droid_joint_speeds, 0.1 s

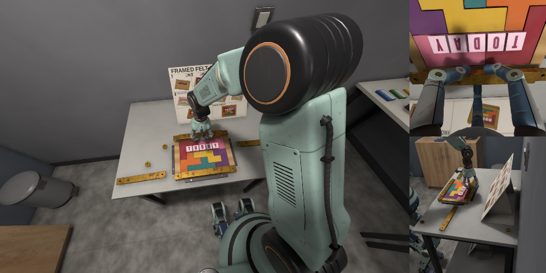R joints -20 25 107 -5 39 -34, 423 166 57, 0 1 -100, 53 85 1, 33, tips 0 -23 146, 20 9 145, -26 15 147. Torso joints 203. Base. Camera 45 200 656, 52 -7 -85, -14 -99 0

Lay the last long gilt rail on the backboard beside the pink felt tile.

[0.01, 0.07, 0.02, -0.01, -0.09, 0.01, 0.87, 0.000, 0.000, 0.000, 0.000, 0.000, 0.000, 0.000, 0.000, 0.000, 0.000, 0.000, 0.000, 0.00]
